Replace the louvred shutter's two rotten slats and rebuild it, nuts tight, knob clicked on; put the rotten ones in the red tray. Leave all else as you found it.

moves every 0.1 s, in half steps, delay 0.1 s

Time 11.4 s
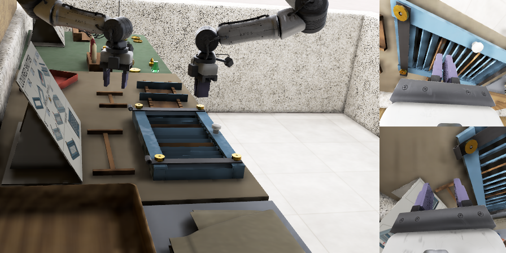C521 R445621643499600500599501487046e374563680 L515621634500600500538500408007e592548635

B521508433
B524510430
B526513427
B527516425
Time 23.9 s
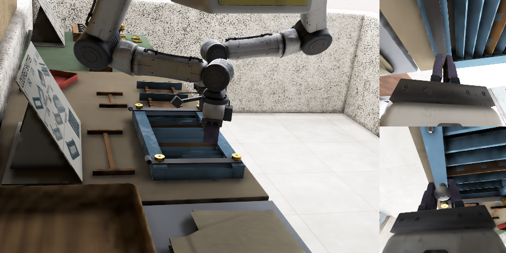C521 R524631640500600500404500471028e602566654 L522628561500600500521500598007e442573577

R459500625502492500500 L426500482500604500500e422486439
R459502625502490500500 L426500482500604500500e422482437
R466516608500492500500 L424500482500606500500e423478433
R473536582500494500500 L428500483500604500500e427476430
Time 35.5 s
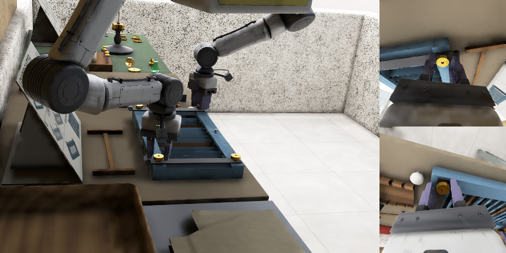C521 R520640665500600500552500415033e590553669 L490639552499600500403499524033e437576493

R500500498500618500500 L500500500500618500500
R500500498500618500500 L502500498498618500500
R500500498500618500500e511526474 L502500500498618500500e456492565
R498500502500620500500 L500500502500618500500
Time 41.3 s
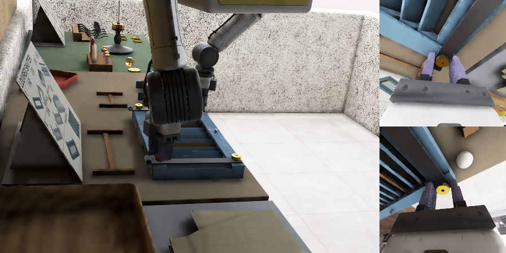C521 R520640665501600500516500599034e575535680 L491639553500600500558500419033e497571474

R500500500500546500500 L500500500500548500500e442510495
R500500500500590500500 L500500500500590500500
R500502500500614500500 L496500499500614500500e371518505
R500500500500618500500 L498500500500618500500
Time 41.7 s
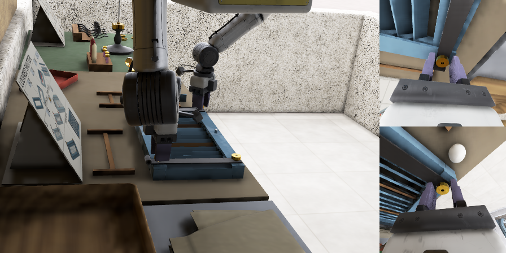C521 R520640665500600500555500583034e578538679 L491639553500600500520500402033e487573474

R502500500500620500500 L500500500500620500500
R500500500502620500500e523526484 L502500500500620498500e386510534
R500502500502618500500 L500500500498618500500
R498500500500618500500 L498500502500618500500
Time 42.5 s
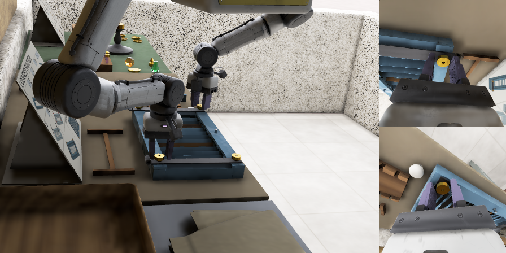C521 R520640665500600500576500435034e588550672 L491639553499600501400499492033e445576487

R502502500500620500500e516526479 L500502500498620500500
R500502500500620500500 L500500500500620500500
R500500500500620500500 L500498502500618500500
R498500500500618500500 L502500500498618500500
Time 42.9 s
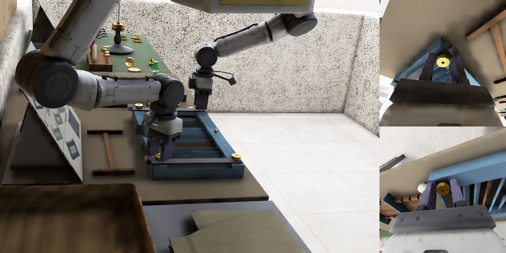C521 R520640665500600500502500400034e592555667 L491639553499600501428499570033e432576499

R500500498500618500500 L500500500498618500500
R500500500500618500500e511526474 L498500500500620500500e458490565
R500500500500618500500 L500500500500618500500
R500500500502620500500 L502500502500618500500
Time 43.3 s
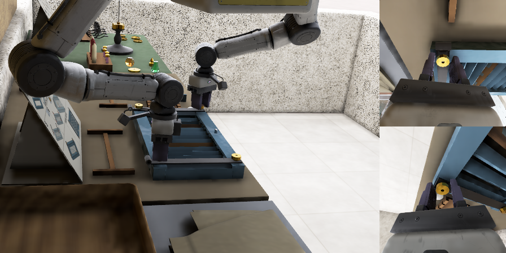C521 R520640665500600500427500432034e595561661 L491639552499600500505500600033e423574511

R500500498500620498500 L502500500498618500500
R500500498500618500500e506528469 L500500500498618500500
R498500502500618500500 L500500500500618500500
R502500502500620500500 L500500502500620500500
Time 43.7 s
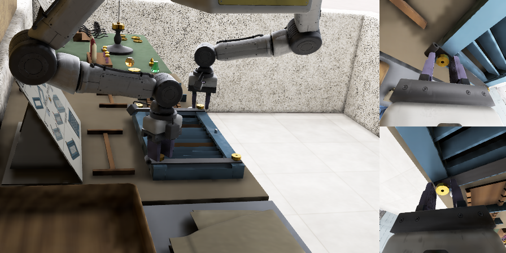C521 R520640665500600500400500510034e596568654 L491639553500600500577500563033e417572525

R500502500500620500500 L500500500500620500500e483480590
R500502498502610500488 L500500500498610500488
R500500500502572500500 L500500502498572500500
R500500500500528500500 L500500500
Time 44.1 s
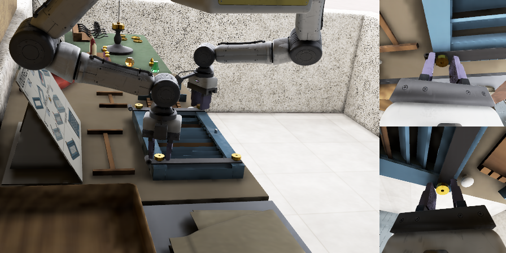C521 R520640665500600500440500580031e597575645 L491639553500600500599500485032e414568545

R500500500e499496506 L500500498500504500500
hold
hold
hold
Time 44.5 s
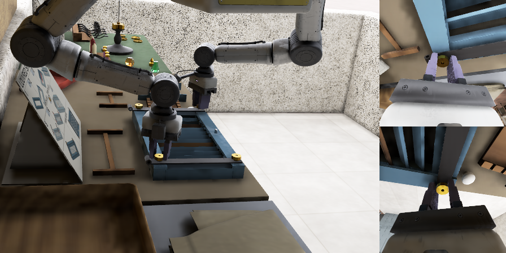C521 R520640665500600500442500581025e597575645 L491639553500600500599500483025e414567545

hold
R500500500500454500500 L502500498500452500500
R500500500500406500500 L502500498500406500500
R500500500500382500500 L502500498500382498500
R498500500500380500500e496466544 L502500498500380498500
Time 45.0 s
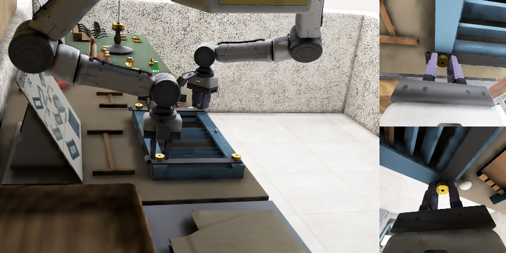C521 R520640665500600500414500551025e597572648 L491639553499600500597501524025e414569538

R500500500500380500500 L502500498500378498500
R500500500500382500500 L502500498500378498500
R500500500500382500500 L502500500500380500500
R500500500500380500500e490468535 L502500500500380500500
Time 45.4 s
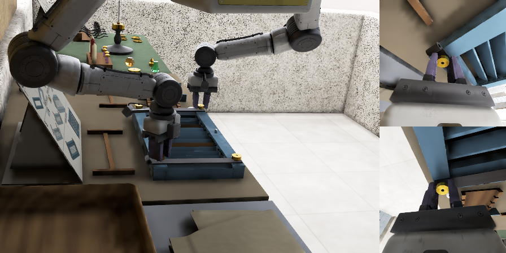C521 R520640665500600500408500460025e596564658 L491639553500600500537500593025e420573518

R500500500500380500500 L502500500500378500500
R500500500500382500500 L502500500500378498500
R500500500500382500500 L502500500500380498500e539508442
R500500500500380500500 L502500500500380500500
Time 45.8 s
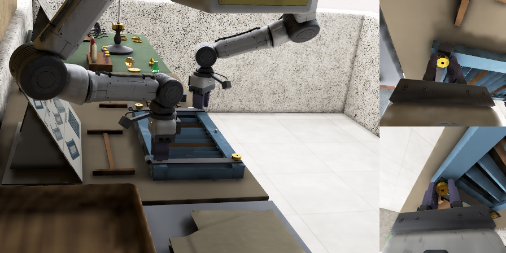C521 R520640665500600500460500408025e594560663 L491639553500600500464500593025e425574507

R500500500500380500500e482468529 L502500502500378500500
R500500500500382500500 L502500502502378500500
R500500500500382500500 L502500502502380500500
R500500500500380500500 L502500502502380500500e560504448
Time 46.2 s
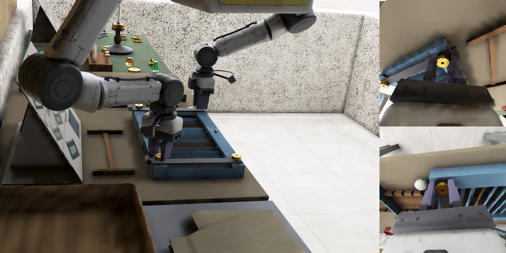C521 R520640665500600500542500409025e591554668 L491639552500600500406500535025e435576496

R500500500500380500500 L502500502500380500500
R500500500500382500500 L500500502500380500500
R500500500500382500500e476470522 L500500502502378500500
R500500500500382500500 L500500502502378500500
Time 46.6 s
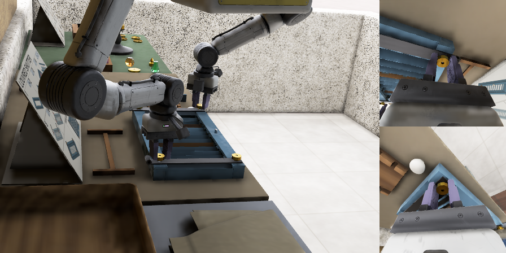C521 R520640665500600500596500471025e587548673 L491639552500600500411500453025e448576485

R500500500500380500500 L500500502500380500500e595494458
R500500500500380500500 L500500502500380500500
R500500500500380500500 L498500502500380500500
R500500500500382500500 L498500502502380500500e616488479
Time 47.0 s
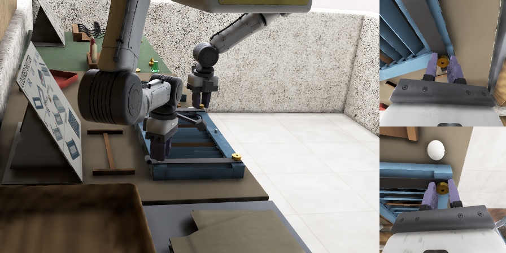C521 R520640665500600500585500553025e582542677 L491639553500600500477500403025e468575477

R500500500500382500500 L498500500502382500500
R500500500500390500510e465468516 L498500500500390500510
R500500500500428500509 L498500500500428502509
R500500500500470500500 L498500498
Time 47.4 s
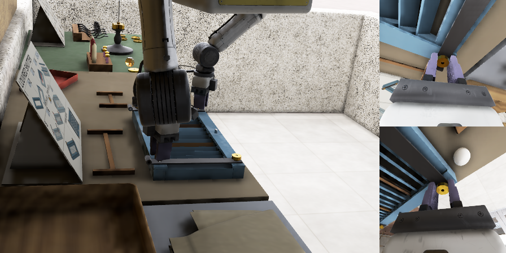C521 R520640665500600500519500598027e574535680 L491639553500600500557500418025e496572474

R498500500 L498500498500496500500
hold
hold
hold
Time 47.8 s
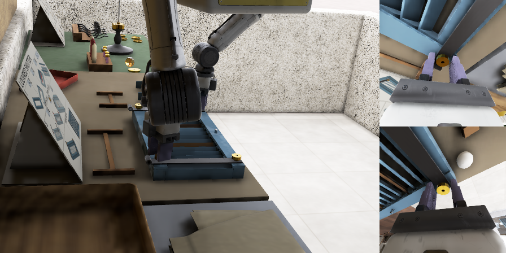C521 R520640665500600500516500599034e574535681 L491639553500600500558500419034e497571474

hold
hold
R500500500500548500500 L500500502500548500500e443508498
R500500500500594500500 L500500502500594500500
R498500500500618500500 L496500499500618500500e367518504
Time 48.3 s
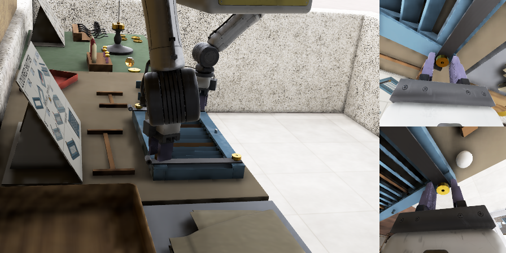C521 R520640665500600500527500596034e575535680 L491639553500600500549500413034e493572474

R498500500500618500500 L500502498500618500500
R502500500500620500500 L500500500500620500500
R502500500500618500500 L500500500500620500500e386510534
R500500500500618500500 L500500500500620500500
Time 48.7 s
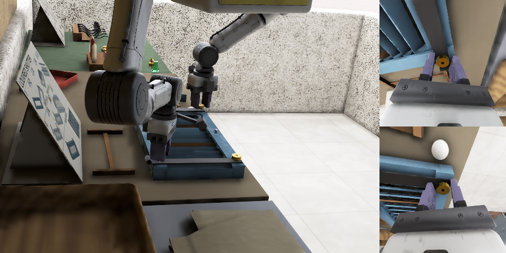C521 R520640665500600500590500544034e582542677 L491639553499600500468500405034e468575476

R498500500500618500500 L498500500498618500500
R500500500500620500500 L502500500498618500500
R502502500500620500500e518526481 L500500502500618500500
R500502500500618500500 L500502500500618498500
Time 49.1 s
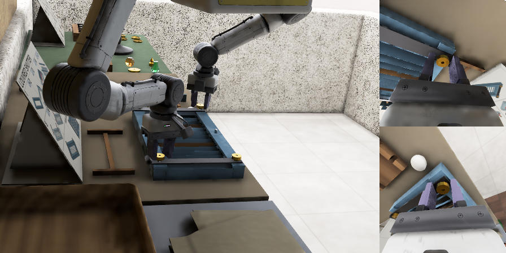C521 R520639665500600500593500462034e588548673 L491639553499600500408499462034e449576485

R500500500500618498500 L500500500498618500500e430496558
R500500500500618500500 L500500500498618500500
R500500500502620500500 L500500502500618500500
R500500500500620500500 L500500500500618500500
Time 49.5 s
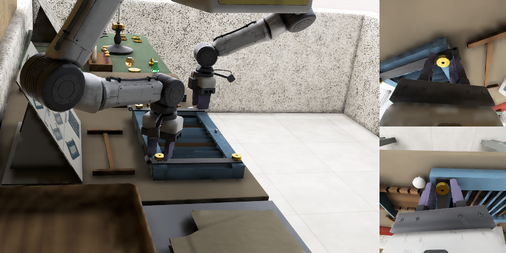C521 R520640665500600500533500406034e591554668 L491639553500600500410500544034e435576496

R498500498500618500500 L500500498498618500500
R500500500500618500500e510526477 L500500500498618500500
R500500500500618500500 L500500502500618500500
R500500502500618500500 L502500502500618500500
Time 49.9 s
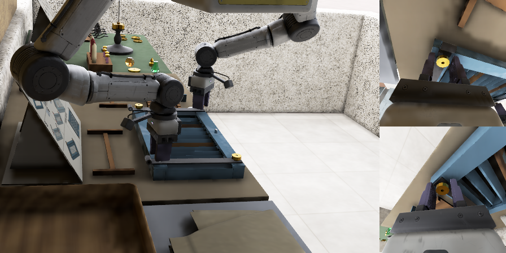C521 R520640665500600500451500413034e594560663 L491639553500600500473500596034e425574508

R500500500500618500500 L502500500500618500500e467488571
R500500500500620500500 L500500500498620500500
R500500500500620500500 L498500502500620500500
R500502500500618500500e504530466 L500500500500618500500
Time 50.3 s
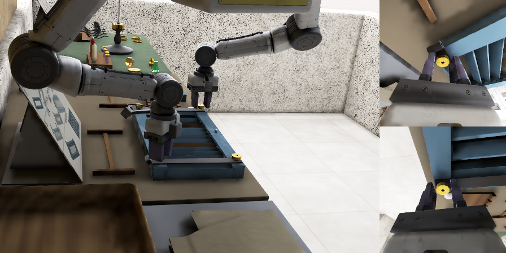C521 R520639665500600500402500479034e596566656 L491639553500600500554500584034e418572522

R500502498500618500500 L500500498500618500500
R500500500502618500500 L502500500498618500500
R500500500500610500487e499528461 L500500502498610500487
R500500500500572500500 L500500500500572500500
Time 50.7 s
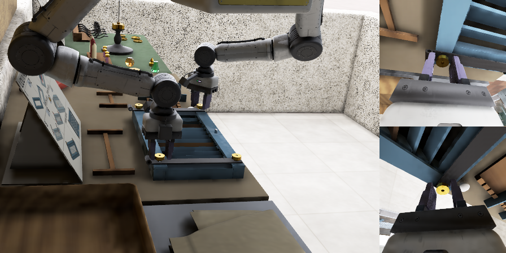C521 R520640665500600500419500559034e597572648 L491639553500600500599500515034e414569538

R500500500500530500500
hold
hold
hold
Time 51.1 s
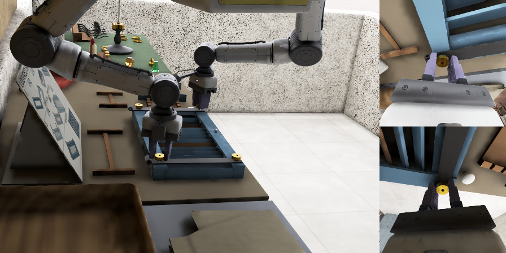C521 R520640665500600500442500582025e597574645 L491639553500600500599500483025e414567545

R500500500500492500500 L500500500500492500500
R500500500500452500500 L502500500500454500500
R500500500500410500500 L502500500500410500500
R500500500500386500500e498468544 L502500502500384500500
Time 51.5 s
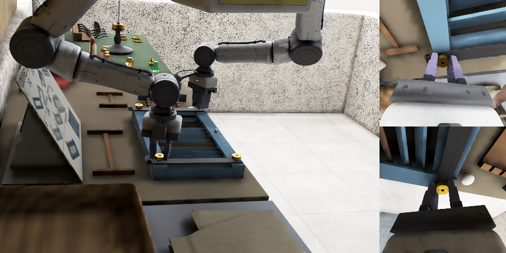C521 R520640665500600500433500574024e597574646 L491639553500600500600500495024e414568542

R500500498500380500500 L502500502500380500500
R500500498500380500500 L500500502500380498500
R500500498500382500500 L500500500500380500500
R500500498500382500500e491468537 L500500502500380500500e526512434
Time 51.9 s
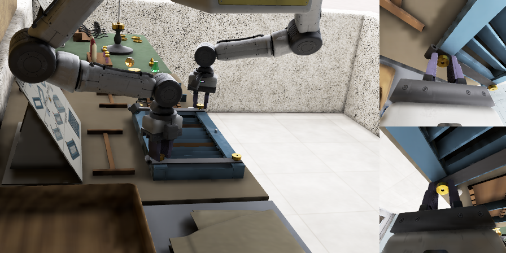C521 R520640665500600500400500500024e597567655 L491639553500600500571500570024e417572525

R500500498500380500500 L500500500500380500500
R500500498500380500500 L500500500500380500500
R500500498500382500500 L500500500500382500500
R500500498500382500500 L500500500500382500500
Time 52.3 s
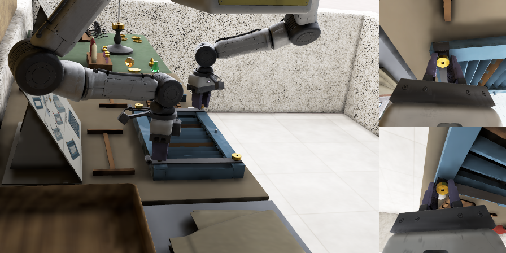C521 R520640665500600500442500419024e594560663 L491639553500600500483500599024e425575508

R500500498500380500500e484468530 L500500500500382500500
R500500498500380500500 L500500500500380500500
R500500500500382500500 L500500500500382500500e548504448
R500500500500382500500 L500500500500382500500
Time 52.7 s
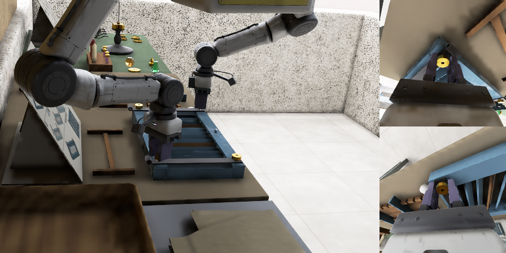C521 R520639665500600500512500401024e592555667 L491639553500600500421500562024e432576498

R500500500500380500500 L500500500500382500500
R500500500500380500500 L500500500500380500500
R500500500500382500500e477470524 L500500500500382500500e570502452
R500500500500382500500 L500500500500382500500
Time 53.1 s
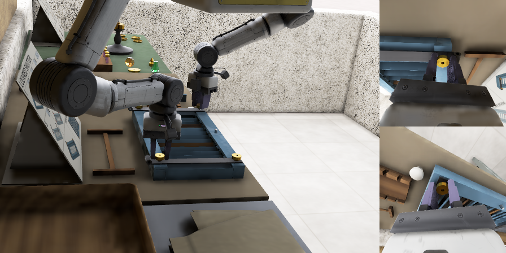C521 R520639665500600500588500452024e587548673 L491639553500600500404500472024e448576485

R500500500500380500500 L500500500500382500500
R500500500500380500500 L500500500500382500500
R500500500500382500500 L500500500500382500500e600492465
R500500500500382500500 L500500500500380500500
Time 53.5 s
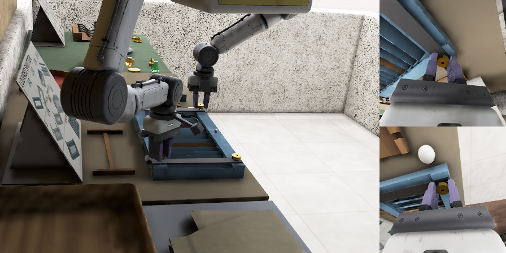C521 R520639665500600500594500534024e582542677 L491639553500600500457500410024e468575476

R500500500500380500500e466466518 L500500500500380500500
R500500500500380500500 L500500500500382500500
R500500500500390500510 L500500500500390500510e616482499
R500500500500428500509 L500500500500430500509
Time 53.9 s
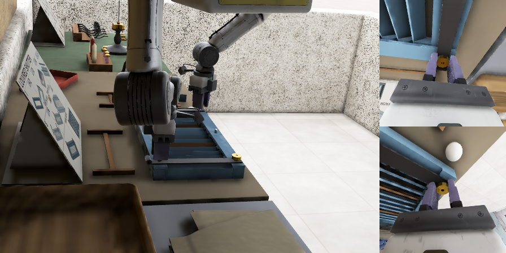C521 R520639665500600500547500589024e577537680 L491639553500600500530500405024e487573474

L500500500500472500500
hold
R500500500500500500500
hold
